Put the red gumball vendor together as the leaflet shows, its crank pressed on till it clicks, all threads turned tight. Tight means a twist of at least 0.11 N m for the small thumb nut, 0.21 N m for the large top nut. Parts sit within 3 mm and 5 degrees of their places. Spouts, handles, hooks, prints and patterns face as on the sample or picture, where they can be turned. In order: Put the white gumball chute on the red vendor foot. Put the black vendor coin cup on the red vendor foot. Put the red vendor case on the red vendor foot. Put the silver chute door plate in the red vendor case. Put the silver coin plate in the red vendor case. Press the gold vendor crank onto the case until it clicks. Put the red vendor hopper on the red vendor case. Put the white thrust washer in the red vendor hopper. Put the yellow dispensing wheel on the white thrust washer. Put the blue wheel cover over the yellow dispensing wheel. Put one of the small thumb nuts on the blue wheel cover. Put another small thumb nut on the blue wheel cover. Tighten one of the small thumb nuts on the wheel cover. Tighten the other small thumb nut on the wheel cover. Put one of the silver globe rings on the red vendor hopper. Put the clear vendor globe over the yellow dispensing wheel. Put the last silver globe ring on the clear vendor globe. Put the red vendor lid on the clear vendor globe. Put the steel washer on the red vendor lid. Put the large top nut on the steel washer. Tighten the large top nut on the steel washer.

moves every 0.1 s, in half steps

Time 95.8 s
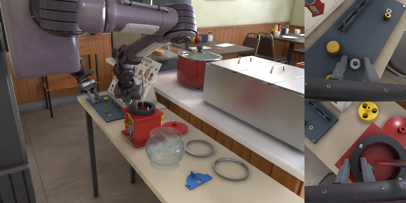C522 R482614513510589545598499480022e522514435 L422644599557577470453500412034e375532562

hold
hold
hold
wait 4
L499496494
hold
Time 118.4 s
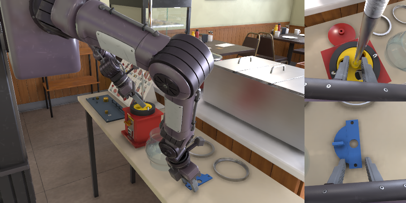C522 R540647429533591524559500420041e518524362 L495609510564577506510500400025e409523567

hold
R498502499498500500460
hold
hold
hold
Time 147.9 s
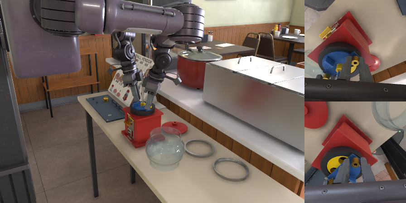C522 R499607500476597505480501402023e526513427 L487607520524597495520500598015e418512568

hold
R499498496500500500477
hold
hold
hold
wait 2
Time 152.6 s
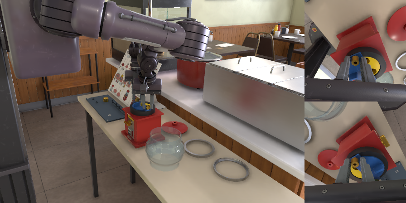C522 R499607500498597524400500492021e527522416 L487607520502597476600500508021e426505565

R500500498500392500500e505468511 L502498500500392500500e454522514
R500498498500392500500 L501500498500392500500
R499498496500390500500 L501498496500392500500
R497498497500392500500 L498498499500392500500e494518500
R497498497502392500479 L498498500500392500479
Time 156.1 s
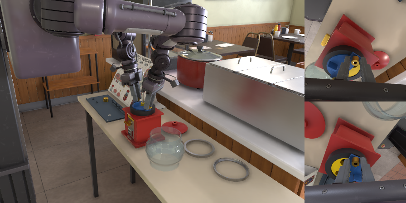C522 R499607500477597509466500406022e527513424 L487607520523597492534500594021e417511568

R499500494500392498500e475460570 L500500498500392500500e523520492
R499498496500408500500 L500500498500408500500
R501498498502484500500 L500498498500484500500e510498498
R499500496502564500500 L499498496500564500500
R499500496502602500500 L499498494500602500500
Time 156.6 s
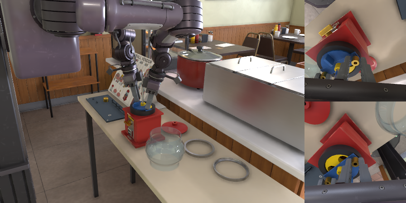C522 R499607500477597505480500402014e525510430 L487607520523597495521500598021e419512567

R499500496500610500500 L499498496500608500500e491482504
R500500498500610502500 L500498498500608500500
R500500498500608502500e506530459 L499498496500608500500e526478495
R500500498500608500500 L499498496500608500500
R500500498500608500500 L499498496500608500500
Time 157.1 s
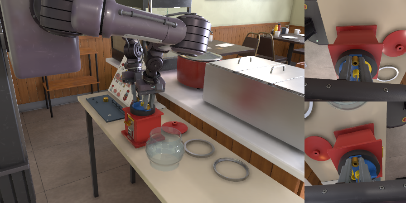C522 R500607500493597523405501468014e528519417 L487607520507597477595500532014e421507567

R500500498500608502500 L499498496500608498500e559474479
R500500498502608501510 L498498499501608498510
R500500498500608502507e486522533 L498498499502608500507
R497500497500592502500 L498498499500592500500
R497500497500516500500 L500498498500516498500
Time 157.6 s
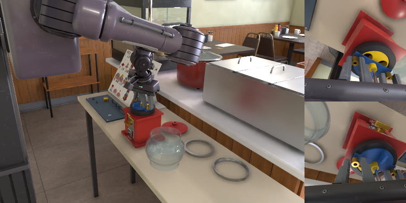C522 R500607500513597521415500553023e525526422 L487607520487597480584500446015e437500559

R498498499500436500500 L500498498500436498500e464516520
R498498499500398500500 L497500497500398500500
R496498499500392500500e513472478 L497498497500392500500
R497498497500392500500 L498498499500392500500
R500498498500392500500 L502498500500392500500
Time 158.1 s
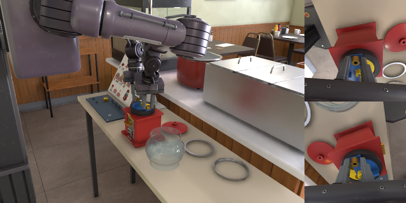C522 R500607500491597522408500462021e528521416 L487607520509597478593500538021e423506566

R498500499500390500500e500468525 L502500500500392500500e466520511
R498498499500392500500 L500500498500392500500
R500498498500392500500 L500498498500392500500
R499498496500392500479 L498498499500392500479e507518496
R499498496502392500500 L498500499500392500500
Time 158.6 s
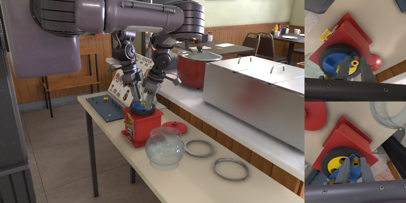C522 R499607500476597504486500401021e526512427 L487607520524597497515500599021e417512568

R499498496502400500500 L500500498500398500500
R499498496500438500500 L499498496500438500500
R500498498500478500500 L501498496500478500500
hold
hold
hold
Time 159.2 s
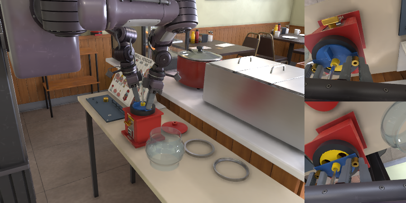C522 R499607500476597494524500403014e522507436 L487607520523597506476500597014e422515566

hold
R497498497502546500500e514510474 L499498496500548500500e485486508
R498498499500592500500 L499498496500592500500
R498498499500608500500 L499498496500606500500
R500498498500608500500 L499498496500608500500e493480504
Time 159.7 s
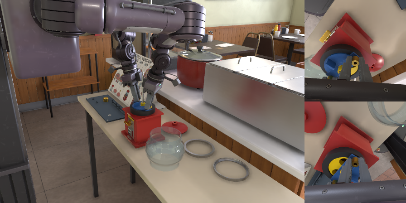C522 R499607500478597510459500409014e526512426 L487607520522597490540500592014e417512568

R500498498500608500500 L499498496500608500500
R500498498500608500500 L499498496500608500500
R500498498500608500500e501528473 L499498496500610500500e541476490
R500498498500608502500 L498498499502610500500
R500498498500608502500 L498498499501608498500
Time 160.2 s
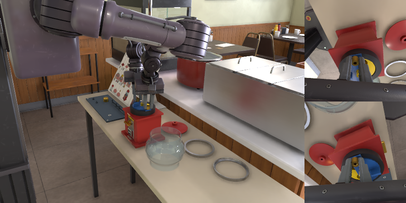C522 R500607500497597524401500488014e528521416 L487607520503597476599500512014e424506566

R499498496500608500510e490524517 L497498497500608500510e565472471
R499498496500608500507 L498498499500608500507
R499498496502592501500e486510535 L498498499500592498500
R497498497502516501500 L498498499501516498500
R498498499500436500500e513476478 L500498498501434498500
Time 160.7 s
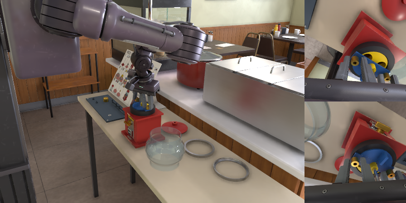C522 R500607500510597522409500541021e525525421 L487607520490597479591500458023e436500560

R497500497500400500500 L497500497500398498500
R496498499500392500500 L498500499498392500500e443528529
R498500499500390500500 L500498500498392500500
R500498498500392500500e503466514 L502498500500392500500
R499498496500392500500 L501500498500392500500
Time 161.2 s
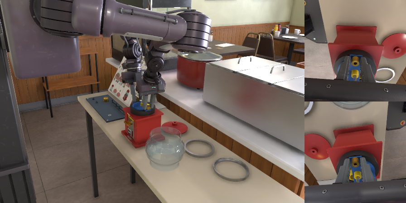C522 R499607500487597520417500444021e528517418 L487607520513597480583500556021e420508567

R498498499500392500500 L500498498500392500500
R497500497500392500500 L500498498500392500500e492516502
R499498496502392500479 L500498498500392500479
R499498496502392500500 L500500498500392500500
R499498496500406498500e470464568 L500498498500408500500e530518488
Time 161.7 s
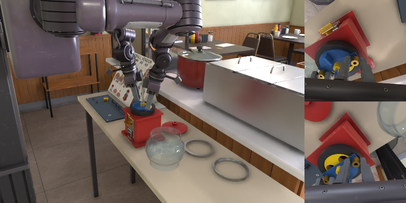C522 R499607500476597499505500400017e524508431 L487607520524597501496500600017e419514567

R499498496500484498500 L499498496500484500500
R500498498502566500500 L499498496500564500500e485486506
R500498498502602500500 L499498494500600500500
R499498496500608500500e519536444 L499498494500608500500
R500498498500608502500 L499498496500610500500
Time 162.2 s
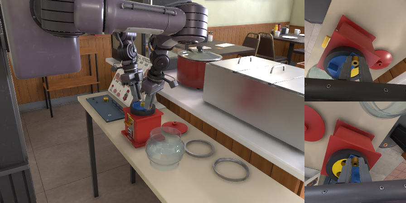C522 R499607500481597514442500419014e527513423 L487607520520597486558500581014e417511568

R500498500500608502500 L498498499500608500500e527478493
R500498498500608500500 L498498499500608500500
R500498498500608500500 L498498499502608500500
R499498496502608500500e496530499 L497498497502608500500e561472478
R499498496500608500510 L498498499501608498510
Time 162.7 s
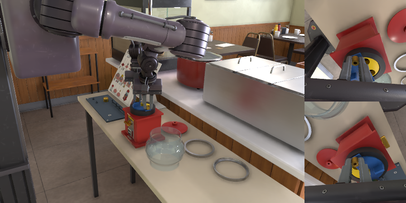C522 R500607500503597524400501508014e527521417 L487607520498597476600500491014e427505565

R499498496500608502507 L498498499501608498507
R499498496500592502500e484518533 L498498500500592500500
R498498499500516500500 L498498499500516500500
R498500499500434500500 L499498496501434498500e463516524
R497500497500398500500 L498500499501398498500
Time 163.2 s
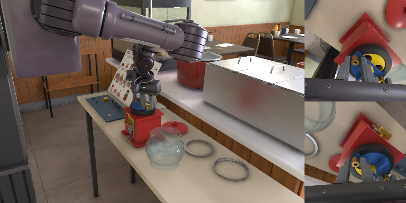C522 R500607500506597523403500522021e526524419 L487607520495597477597500477021e433502562

R496498499500392500500 L498498499500392500500
R498498499500392500500e509470496 L500498498498392500500e446528524
R500498498500392500500 L502500500500392500500
R500498498500392500500 L501500498500392500500
R497498497500392500500 L500498498500392500500e477520506
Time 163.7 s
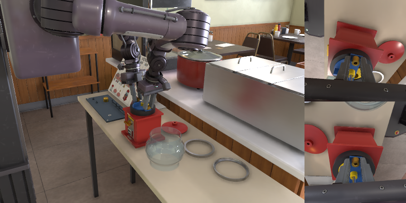C522 R500607500483597517431500428021e528516419 L487607520517597484569500572021e418510568

R497498497500392500500e487462555 L500498498500392500500
R499498496502392500479 L500498498500392498479
R499498496502392500500 L498500499500392500500
R499500496500400500500 L500500498498400500500e536516487
R500498498500438500500 L501498498500438500500
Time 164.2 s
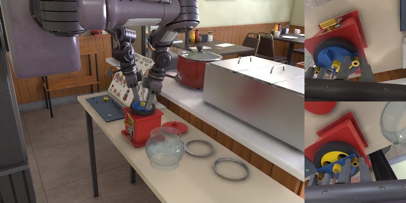C522 R499607500476597495520500402015e523507435 L487607520524597505481500598017e421514566

L500498498500478500500
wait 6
L499498494
hold
hold
R500498498502544500500 L499498494500546500500
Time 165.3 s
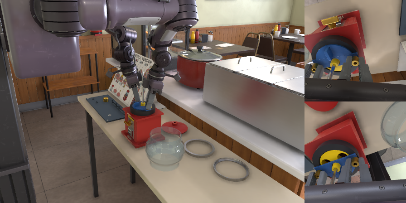C522 R499607500476597495519500402015e522506437 L487607520524597505481500598014e422515566

R500498498500590500500e525528446 L499498494500592500500
R500498498500608500500 L499498494500608500500
R500500498500608500500 L499498494500608500500
R500500498500608500500 L499498496500608500500e512480499
R500498498500608502500e508532459 L499498496502608500500
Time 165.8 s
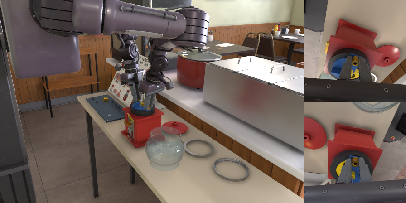C522 R500607500484597518426500432015e528515421 L487607520516597482574500567014e418510568

R500498498502608501500 L499498496502608500500
R500500498500608500500 L499498496501608498500
R497498497500606500500e495524503 L497498497500608498500e557476479
R497498497500606502510 L497498497500608500510
R497500497500608502506 L498498499502608500507
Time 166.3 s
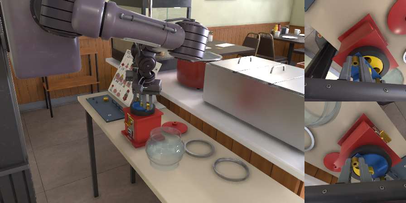C522 R500607500507597523404500528015e527523418 L487607520492597477596500471014e431503563

R497498497500594500500 L498498499501592498500
R497498497500516500500e498502509 L500498498500516498500e517494494
R498500499500434500500 L500498498500436500500
R498500499500398500500 L498498499500398500500
R497500497500392500500e513470478 L500498498500392498500
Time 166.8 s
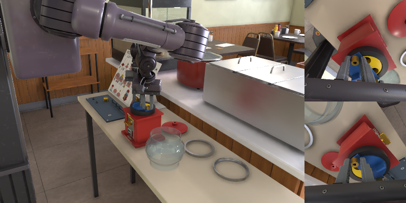C522 R499607500501597524400500502021e527523418 L487607520499597476600500497021e430504564

R498498499500392500500 L500500498500392500500
R500498498500392500500 L500500498500392500500e454520516
R497498497500392500500 L500500498500392500500
R499498496500392500500 L500498498500392500500
R499498496500392500500e488462551 L500498498500392500500
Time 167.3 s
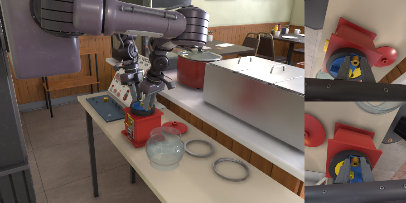C522 R499607500479597513447500415021e528515421 L487607520521597487553500585021e417511568

R497498497502392500479 L500498500500392500479
R500498498502392500500 L500498500500392500500e525516492
R500500498500406500500 L500500498498406500500
R499498496500484498500 L499500496500484500500
R499498496500566498500 L497500497500566500500e481488507
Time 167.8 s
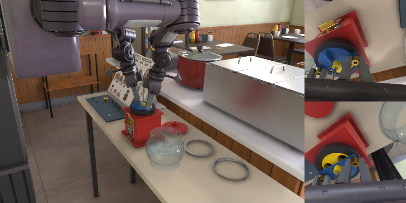C522 R499607500476597500499500400015e523507434 L487607520524597500501500600014e420514567

R500498498502600500500 L499500494500602500500
R500498498502608501500e520538439 L499500494500608500500
R500498498502608501500 L497500497500608500500
R500498498500608502500 L497500497502608500500e529478493
R500498498500608502500 L497500497502608500500
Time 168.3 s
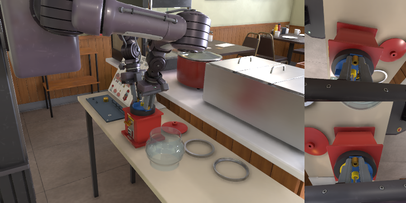C522 R500607500488597521414501449014e528517418 L487607520512597479586500551014e419509568

R500498498500608502500 L498500499502608500500
R499498496500608500500e495526503 L498500499502608500500e562474478
R499498496500608500510 L498500499502608500510
R497498497500606502507 L498500499502608500507
R497498497500592502500e484520535 L498500499502594500500
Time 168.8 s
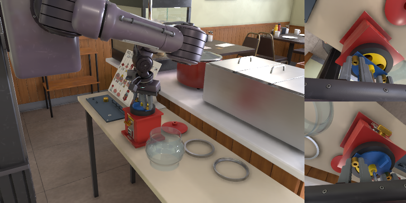C522 R500607500511597522411500546017e526525419 L487607520488597479588500453014e434502561

R497498497500516500500 L498500499502516500500
R498498499500436500500 L500500498500434498500e464514520
R498498499500400500500e515476469 L500498498500398498500
R496500499500392500500 L500498498500392500500
R498498499500390500500 L500498498500392500500
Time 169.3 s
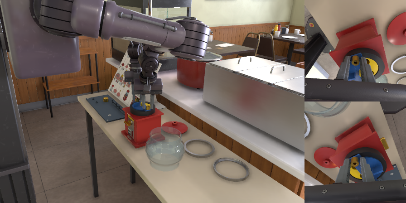C522 R499607500496597524402500482021e527522417 L487607520504597476598500518021e426505565

R499500496500390500500e504470509 L500500498500392500500
R500498498500392500500 L500498500500392500500
R498498499500392500500 L500498498500392500500
R497498497500392500500e489462552 L500498498500392500500e494518500
R499498496502392500479 L500500498500392500479
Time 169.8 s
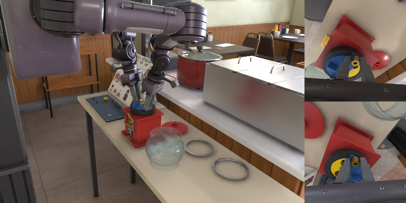C522 R499607500477597508466500406021e527513424 L487607520523597492534500594021e417512568

R499498496501392498500 L500498498500392500500
R499500496500400498500 L500498498500400498500e534514487
R501498496500438500500 L500498498500438498500
hold
hold
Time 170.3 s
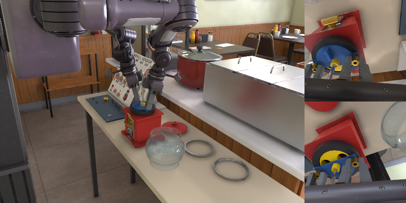C522 R499607500476597495523500403014e522506437 L487607520524597506477500597014e422515566

R497498497500500500500
hold
hold
R498498499502546500500 L499500496500544502500
R498498499502592500500 L499500496500590502500
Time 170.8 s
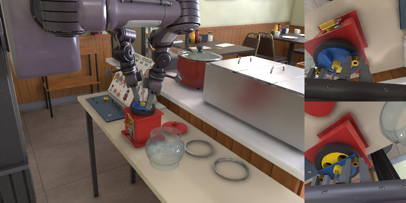C522 R499607500476597500500500400014e523508434 L487607520524597500500500600014e420514567

R498498499500608500500e524534434 L499500494500608500500
R500498498500608502500 L499500494500608500500
R500498498500606502500 L499500494500608500500e512478499
R500498498500608502500 L499500496500608500500
R500498498500608502500e501530473 L499500496502608500500
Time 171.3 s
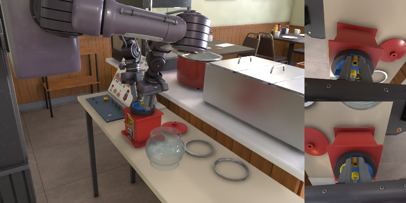C522 R500607500488597521414500449014e528518418 L487607520512597479586500551014e419509568

R500498498500608502500 L499500496502608500500
R500498498500608502500 L499500496500608500500
R498498499500608500510e492522517 L497500497500608498510e565472471
R498498499500608500507 L497500497501608498507
R497498497500592502500 L498500499502594500500
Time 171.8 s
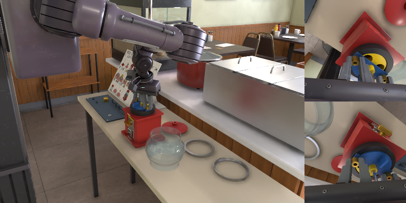C522 R500607500512597522411500546018e526525420 L487607520489597479588500453018e434502561

R497498497500516502500 L500500498500516500500
R497500497500434500500 L501498498500434498500
R498500499500398500500e517474469 L498498499500398500500e442526531
R498498499500392500500 L498498499500392500500
R498498499500392500500 L500500498500392500500
